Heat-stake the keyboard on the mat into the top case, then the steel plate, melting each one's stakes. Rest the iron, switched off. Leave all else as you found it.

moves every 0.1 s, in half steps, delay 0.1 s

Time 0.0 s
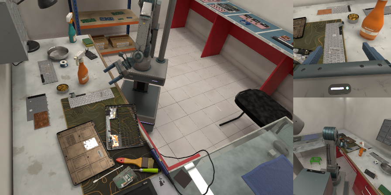C545 R461689474422551465458498591110e516597558

hold
R500496500
R500486500e500486500
R500470500e499470498
R500458500e500458500
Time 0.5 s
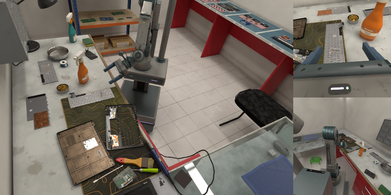C545 R461686474422551465458498591110e516596558

R500450500e501456506
R500450500e501458506
R500456500e501460502
R500460500e499460498
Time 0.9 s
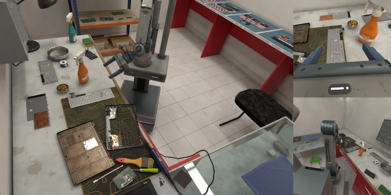C545 R461675474422551465458498591110e516585559

R500458500e500458500
R498460501e500458500
R500462500e499460498
R500462500e499460498
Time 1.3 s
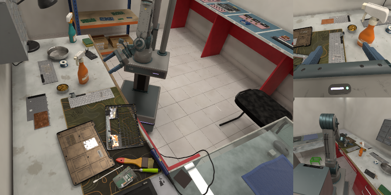C545 R461666474422551465458498591110e516576559

R500460500e500460500
R500460500e500460500
R500464500e500460496
R500476500e499464489
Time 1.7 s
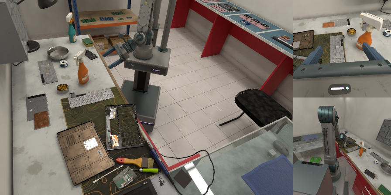C545 R461657474422551465458498591110e516567559

hold
hold
hold
hold
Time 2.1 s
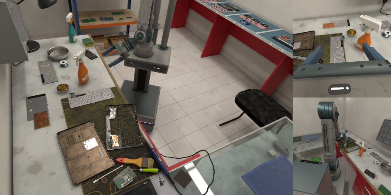C545 R461656474422551465458498591110e515564558

hold
hold
R497502499502502499500
R491506500505504497500
R484514499511506494500
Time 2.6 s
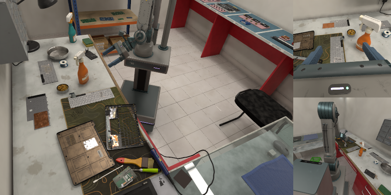C545 R461657474422553467460497591110e515565557

R478522500516510492500
R472532499522512486500
R470538495524512481500
R471544492524512476500
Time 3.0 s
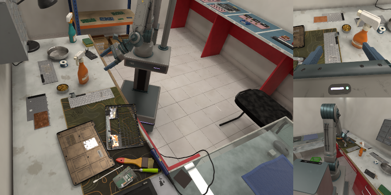C545 R456662473424562480465488593110e514566551

R472550490524510472500
R476554483522506468500
R478554475517504464500
R479554468514500461500
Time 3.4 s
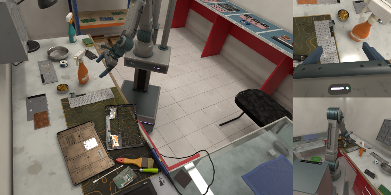C545 R449675470442581498468479592110e506572537

R479552464508498462500e449532454
R479546459501496463500e455532460
R482538456496494466500e456530467
R480532456492492471500e457528473
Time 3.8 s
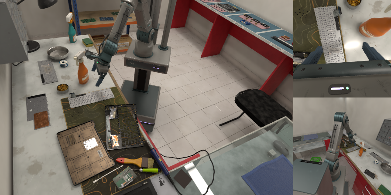C545 R445685461466594499461487591110e495579528

R482524460491494478500e462524479
R483518466491494482500e469522484
R487512475493496486500e477516490
R490508485494498492500e486510494
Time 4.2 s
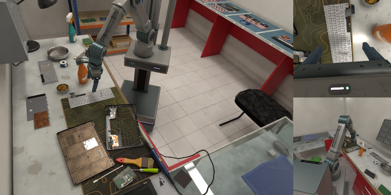C545 R441690454479598493456497590110e489583525

R496502493496498497500
hold
hold
hold
R501512502503500496500
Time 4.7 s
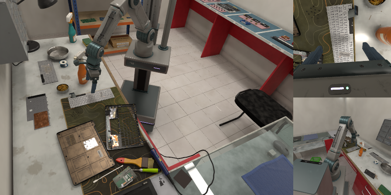C545 R441690452482598490455500589110e487584524

R504526503505500493500
R507546501507500487500
R512562501509500482500
R511572503510500481500
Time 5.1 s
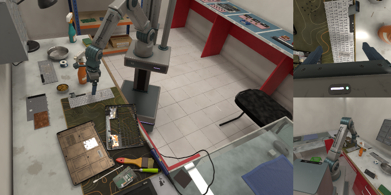C545 R442696453487599494455500589110e484587521

R510568502510498484500
R507556501508498489500
R503542501503500494500
R501528502
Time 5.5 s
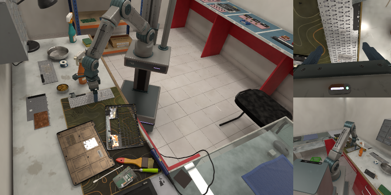C545 R444710453499600501454499589110e477597515

R500516500
hold
R500502500
hold
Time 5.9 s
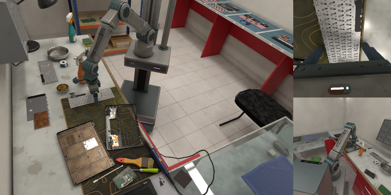C545 R444715453500600501455499589110e475599514

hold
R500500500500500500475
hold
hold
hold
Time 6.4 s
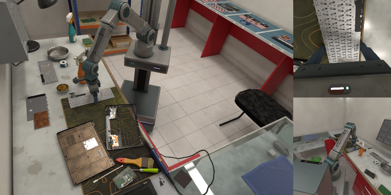C545 R444715453500600501455499589094e475599514

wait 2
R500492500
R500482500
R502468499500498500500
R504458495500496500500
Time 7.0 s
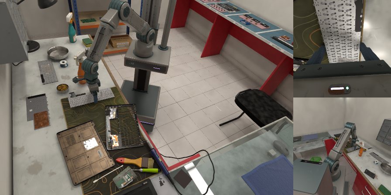C545 R444713453500600501455499589094e476598515

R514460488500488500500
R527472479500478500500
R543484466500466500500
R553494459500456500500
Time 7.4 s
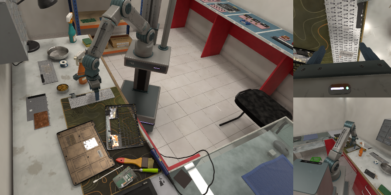C545 R448705450500600501444499583088e479595516

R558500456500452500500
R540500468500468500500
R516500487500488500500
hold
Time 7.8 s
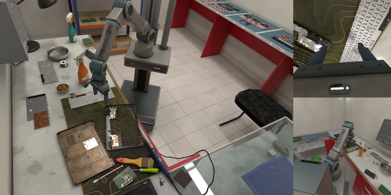C545 R458704442499600501424499565085e480597513

R500500500500500500503
R496500502500504500500
R488502508500508500512
R478506518500518500500
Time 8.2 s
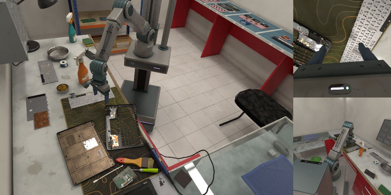C545 R458704442499600501424499565088e480597513

R465510527500528500509
R457514534499536498500
R454516537499538498504
R460520532500532500500
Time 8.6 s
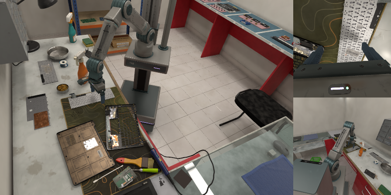C545 R451706448500600501438499578106e478596515

R473522521500522500500
R486526512500512500500
R494526505
R498522501
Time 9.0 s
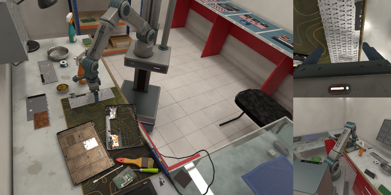C545 R444712453500600501453500588110e475598515

R500514500
R500508500
hold
hold
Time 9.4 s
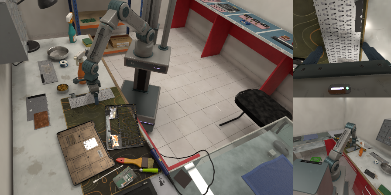C545 R444715453500600501453499588110e474599514

hold
R502498499
R502498499500500500475
hold
hold
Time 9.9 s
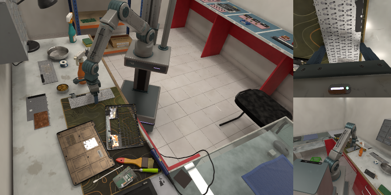C545 R444715453500600501453499588094e474599514

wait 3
R500494500
R500484500
R500472500
R502464499
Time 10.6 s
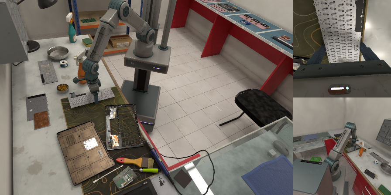C545 R444713453500600501453499588094e475598515

R510462493500492500500
R521466485500482500500
R535478473500470500500
R548488462500460500500
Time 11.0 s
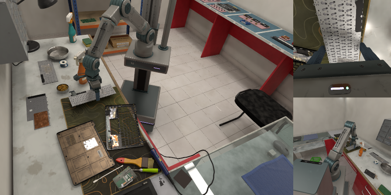C545 R449705449500600501442500581094e477595516

R558498455500454500500
R563500452500450500500
R565502451500448500500
R563502452498448501500
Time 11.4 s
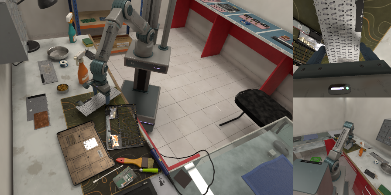C545 R460705440500600501419500559094e479597513

R563502452498448501500
R565500451500448500500e495530478
R565500451500448500500e484538477
R560502451500448500500e479546477
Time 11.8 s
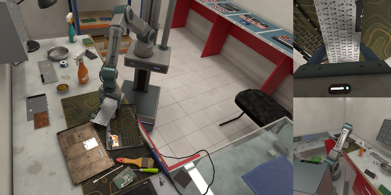C545 R476705428500600501402499517094e480604506

R561502453500450500500e465560475
R557502457500454500500e449578479
R540500468499466498500e451576485
R523498479497480499500e465560489
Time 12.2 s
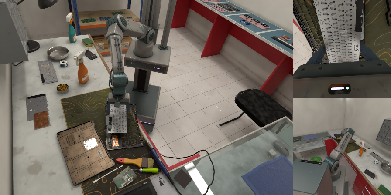C545 R487706420500600501401500486094e474615502

R512496489e482532496
R505498497500498500500
hold
R500500500
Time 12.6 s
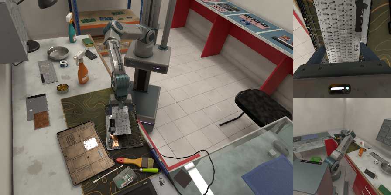C545 R489705418500600501402500481094e469624501

hold
R505502497
R512504492
R519510485500498500500
R528514481
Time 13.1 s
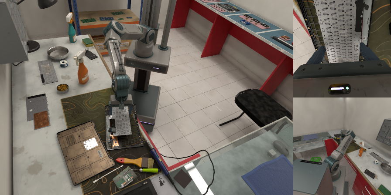C545 R490706417500600501402500481094e470624500

R535516477
R539516475
R535518475499500498500
R529518478
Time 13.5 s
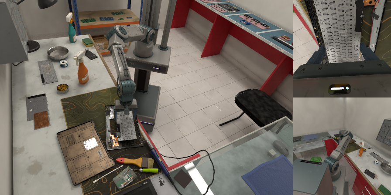C545 R498710412500600501402500480094e478630494

R517516489
R507510496
R500504500
hold
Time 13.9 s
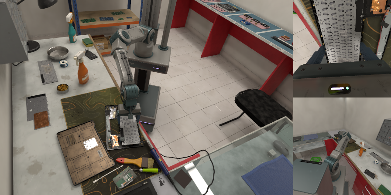C545 R502713410500600501402500480094e480632492

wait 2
R500500500
R500502500
hold
R500502500
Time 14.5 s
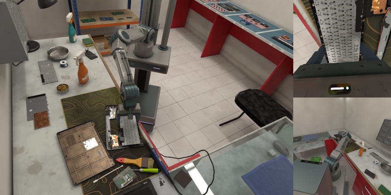C545 R502714410500600500402501480094e479632492

R500502500
hold
hold
R498500501
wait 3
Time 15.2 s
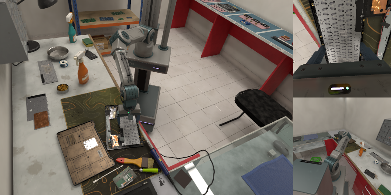C545 R501714410500600500402500480094e479632492

R500500500500500500510
R500500500500500500509
hold
hold
hold
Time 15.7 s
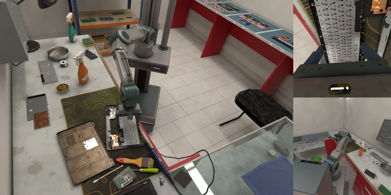C545 R501714410500600500402500480103e479632492

hold
R500490500
R499476503
R498456505
R494442514498502501497
R485436532496504500500
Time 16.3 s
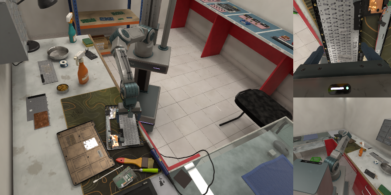C545 R501709410500600500402500480103e479629493

R476432553493506499495e452430556
R465430572491510500500e443420577
R460430584491512500496
R459430591491512500500
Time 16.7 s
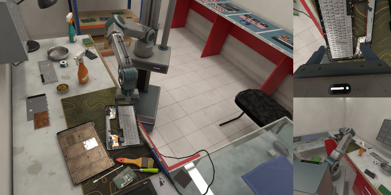C545 R495692423500600494401499486092e468609511

R459430591489512501496
R456432590489512501500
R451436588491512500495
R445440585491512500500
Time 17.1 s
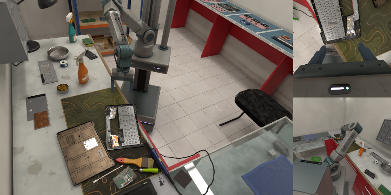C545 R486677442498599485400497495082e463591535

R440446580491512500496e496450615
R435452579488512499500e497460612
R427458576488512499496e492474610
R419462574491512500500e472500607
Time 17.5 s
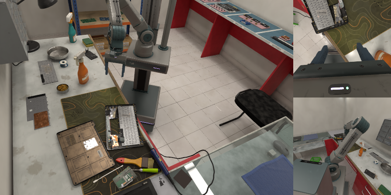C545 R474666458497597478400497503079e463583554

R412468570491512500495e463518602
R406472567489514501500e456530602
R402476567489514501496e465530597
R398480564488512499500e465542593
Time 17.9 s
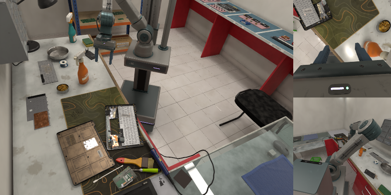C545 R453658475493595469401498515066e454587583

R397482562489512501496e468548586
R401482560489512501500
R409482554489512501500e485538566
R433486541494508501500e486532548
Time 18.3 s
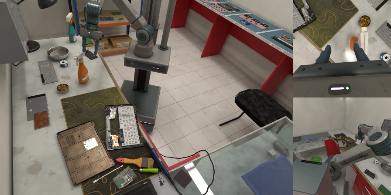C545 R433654487491592462403499523062e450594596

R457492527496506500500
R480498510
R495500503
hold
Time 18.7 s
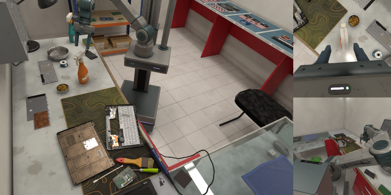C545 R422652494489591459404500527062e448599604

hold
hold
hold
R499506498500500500497
R495516496500498500500
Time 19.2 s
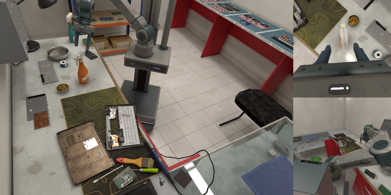C545 R422653494489591459404500527059e448599604

R489530492500498500495
R486540489500496500491
R487544489
R491542487
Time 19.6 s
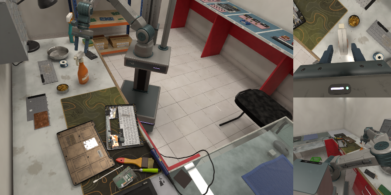C545 R420661492490591459403500525050e444603602

R494538485
R495532487500500500497
R497522490
R499514494
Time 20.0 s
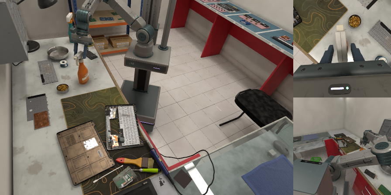C545 R419668489490591459403500525047e442605599

hold
hold
hold
R500500500500500500493
hold
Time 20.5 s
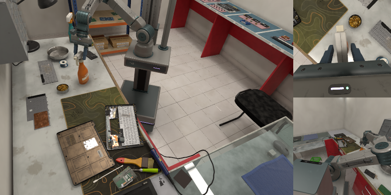C545 R419669488490591459403500525047e441605598

R500500500500500500493
hold
R500500500500500500493
hold
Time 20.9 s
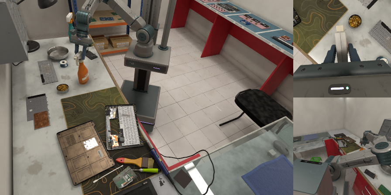C545 R419669488490591459403500525027e441605598

R500500500500500500493
hold
hold
hold
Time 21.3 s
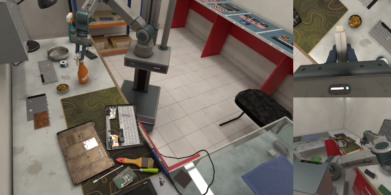C545 R419669488490591459403501525024e441605598

R500502500501500502493
R500502500501500502504
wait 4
R498494501
R498486501
R493476504501502502500
R487470509498508501500
R470474525498520501500
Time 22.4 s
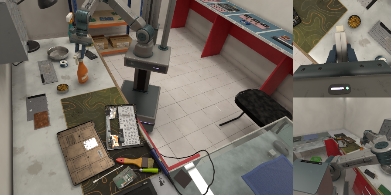C545 R418666489489591460403500526024e443603599

R454484537498528501500
R443494543500534500500
R440496545500536500500e514490513
R439496547500536500500
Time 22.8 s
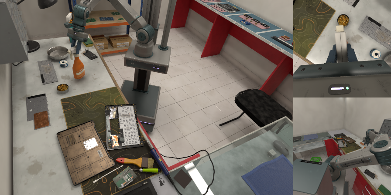C545 R407663497480591463412500547024e447600602

R439498547500536500500
R442498545498536501500
R447500541499532503500
R459504535501524502500
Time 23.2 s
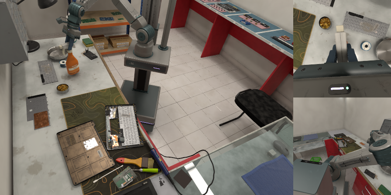C545 R396664506472591468425500566024e449598604

R474510520500516500500
R490512507
R499510503500502500500
hold
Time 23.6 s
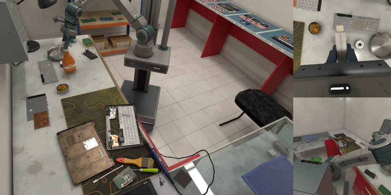C545 R389667511468590472434500575024e449598604

hold
hold
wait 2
R501498502
R501500502
